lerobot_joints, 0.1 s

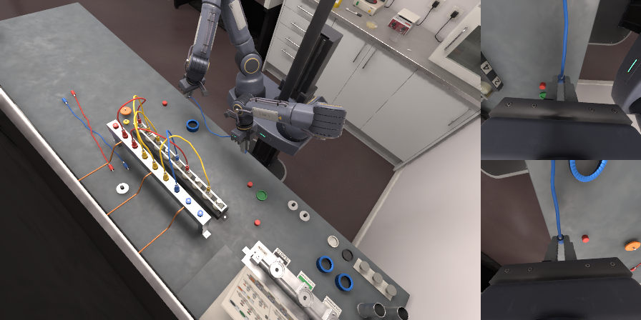R joints 34 16 31 130 -61 54 -44, 322 -318 98, -2 -29 -96, 100 -7 0, 11. L joints 1 48 48 116 -61 78 -7, 341 70 99, 1 28 -96, -100 4 0, 11. Torso joints 521. Base. Camera 903 345 956, -49 -24 -84, -67 72 18
{"right_j1.pos": 33.7, "right_j2.pos": 16.4, "right_j3.pos": 31.0, "right_j4.pos": 129.9, "right_j5.pos": -60.9, "right_j6.pos": 54.3, "right_j7.pos": -44.3, "right_grip.pos": 10, "left_j1.pos": 0.7, "left_j2.pos": 48.5, "left_j3.pos": 47.6, "left_j4.pos": 116.3, "left_j5.pos": -61.0, "left_j6.pos": 77.9, "left_j7.pos": -6.8, "left_grip.pos": 10, "t1.pos": 520.9, "forward.pos": 0.0, "left.pos": 0.0, "turn_left.pos": 0.0}

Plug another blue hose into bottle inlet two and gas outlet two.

{"right_j1.pos": 37.2, "right_j2.pos": 11.0, "right_j3.pos": 34.6, "right_j4.pos": 127.4, "right_j5.pos": -45.2, "right_j6.pos": 50.7, "right_j7.pos": -53.9, "right_grip.pos": 0, "left_j1.pos": 9.7, "left_j2.pos": 42.5, "left_j3.pos": 54.1, "left_j4.pos": 116.8, "left_j5.pos": -57.2, "left_j6.pos": 71.9, "left_j7.pos": -12.9, "left_grip.pos": 0, "t1.pos": 520.3, "forward.pos": 0.0, "left.pos": 0.1, "turn_left.pos": 0.0}
